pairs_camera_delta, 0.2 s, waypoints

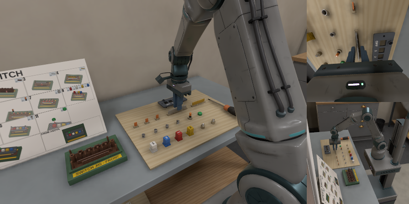R 107 20 728, 4 87 50, -48 -42 77, 16. Camera 1270, -4 -87 -49

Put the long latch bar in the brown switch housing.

position x=-1 y=-11 z=-7 rotation rx=-0.1 ry=+0.3 rz=-0.6 grip=-16
